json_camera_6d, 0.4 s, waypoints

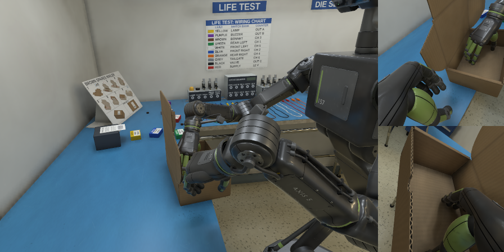R 14 159 804, 3 93 36, -27 35 -90, 96, tips 16 -9 123, 21 106 124, 4 106 125, -13 107 122, -27 103 103. L 53 136 516, 19 73 66, 87 18 -45, 30, tips 15 -24 124, 21 -69 125, 4 -69 125, -13 -69 121, -27 -72 109. Base. Camera 1365, -4 -93 -38
{"right": {"position": [0.014, 0.159, 0.804], "rotation": [0.964, 0.072, -0.256, -0.265, 0.352, -0.898], "gripper": 0.096, "thumb": [0.016, -0.009, 0.123], "index": [0.021, 0.106, 0.124], "middle": [0.004, 0.106, 0.125], "ring": [-0.013, 0.107, 0.122], "little": [-0.027, 0.103, 0.103]}, "left": {"position": [0.053, 0.136, 0.516], "rotation": [0.450, -0.661, 0.601, 0.872, 0.181, -0.455], "gripper": 0.030, "thumb": [0.015, -0.024, 0.124], "index": [0.021, -0.069, 0.125], "middle": [0.004, -0.069, 0.125], "ring": [-0.013, -0.069, 0.121], "little": [-0.027, -0.072, 0.109]}, "base": [0.000, 0.000, 0.000]}

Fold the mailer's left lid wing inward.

{"right": {"position": [0.017, 0.169, 0.810], "rotation": [0.964, 0.056, -0.260, -0.261, 0.392, -0.882], "gripper": 0.096, "thumb": [0.016, -0.008, 0.123], "index": [0.021, 0.106, 0.124], "middle": [0.006, 0.105, 0.126], "ring": [-0.013, 0.106, 0.122], "little": [-0.028, 0.104, 0.102]}, "left": {"position": [0.005, 0.138, 0.503], "rotation": [0.068, -0.888, 0.454, 0.993, 0.015, -0.118], "gripper": 0.030, "thumb": [0.015, -0.024, 0.124], "index": [0.022, -0.070, 0.126], "middle": [0.004, -0.069, 0.125], "ring": [-0.013, -0.069, 0.121], "little": [-0.027, -0.072, 0.109]}, "base": [0.000, 0.000, 0.001]}
